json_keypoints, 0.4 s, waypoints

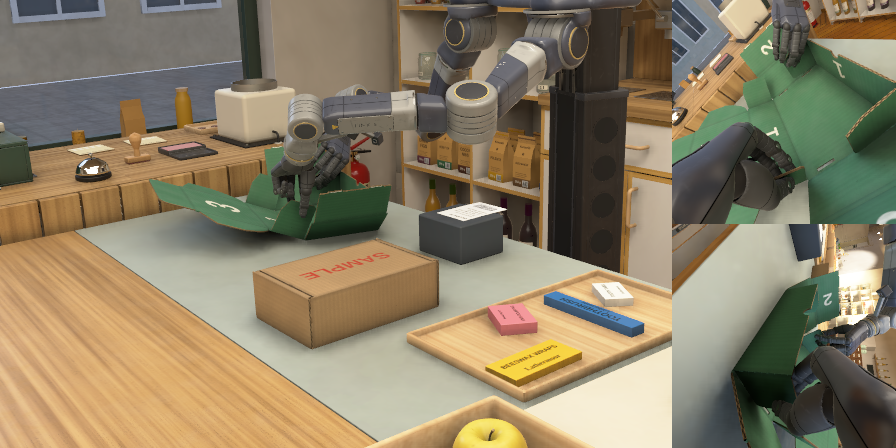R 501 -129 855, 65 0 -76, 0 100 0, 0, tips 16 40 123, 19 52 125, 4 52 125, -12 42 119, -27 49 109. L 599 130 868, 0 0 -100, -5 100 0, 0, tips 14 -41 123, 23 -52 125, 2 -54 125, -10 -40 63, -21 -39 57. Base. Camera 956 1789 1338, -24 -93 -28, -96 26 -5
{"right": {"points": [423.6, -129.1, 946.2, 501.2, -139.0, 854.6, 501.2, -119.0, 854.6], "thumb": [15.7, 40.3, 123.0], "index": [19.4, 52.1, 125.1], "middle": [4.4, 51.9, 125.5], "ring": [-11.7, 41.8, 118.7], "little": [-27.1, 48.6, 109.4]}, "left": {"points": [599.0, 130.2, 987.7, 598.9, 139.7, 867.6, 599.9, 119.7, 867.7], "thumb": [13.6, -40.6, 123.4], "index": [22.6, -52.2, 124.7], "middle": [1.7, -53.9, 124.6], "ring": [-9.8, -40.1, 63.4], "little": [-20.9, -39.1, 57.0]}, "base": [0.0, 0.0, 0.000]}

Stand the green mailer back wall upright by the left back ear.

{"right": {"points": [422.5, -128.1, 942.1, 499.5, -138.1, 850.0, 499.5, -117.8, 850.0], "thumb": [27.5, 71.1, 106.0], "index": [19.7, 32.9, 116.0], "middle": [5.3, 35.9, 115.5], "ring": [-11.8, 42.6, 119.1]}, "left": {"points": [551.0, 118.5, 981.4, 583.1, 130.4, 865.9, 584.1, 110.5, 865.9], "thumb": [20.0, -73.8, 105.3], "index": [19.6, -35.2, 116.7], "middle": [5.3, -36.9, 115.1], "ring": [-9.7, -40.1, 58.6], "little": [-20.8, -39.8, 53.4]}, "base": [0.2, 0.1, 0.000]}
